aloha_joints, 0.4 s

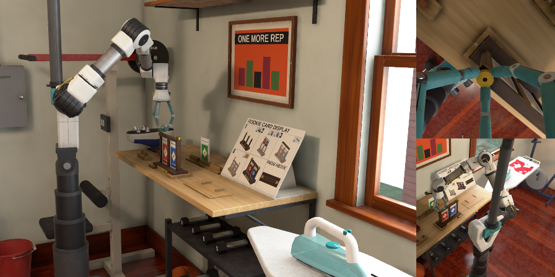R joints 139 2 -123 106 137 -58 140, 463 89 189, 0 0 -100, 41 -91 0, 18, tips 0 -16 198, 13 7 198, -14 8 198. Torso joints 436. Base. Camera -13 -2207 590, 29 94 -19, 96 -30 1
[2.419, 0.037, -2.144, 1.856, 2.391, -1.005, 2.451, 0.11, 0.000, -0.016, 0.198, 0.013, 0.007, 0.198, -0.014, 0.008, 0.198, 0.436, 0.000, 0.000, 0.000]

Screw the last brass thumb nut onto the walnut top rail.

[2.355, 0.091, -2.079, 1.874, 2.295, -1.060, 2.207, 0.14, 0.000, -0.019, 0.198, 0.016, 0.008, 0.199, -0.017, 0.009, 0.198, 0.435, 0.000, 0.000, 0.000]
